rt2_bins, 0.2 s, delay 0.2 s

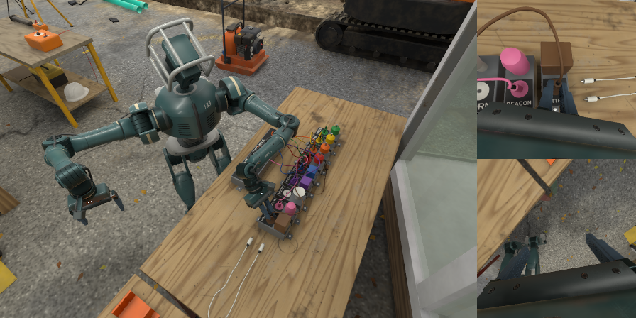R 399 -442 235, 0 0 -100, 0 -100 0, 110. L 590 107 86, 57 19 -80, 29 -96 -2, 14. Base. Camera 1022 -196 988, -62 27 -74, 44 90 -4

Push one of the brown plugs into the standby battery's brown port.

0 128 128 128 128 128 128 0 128 128 126 128 128 128 255 128 128 128
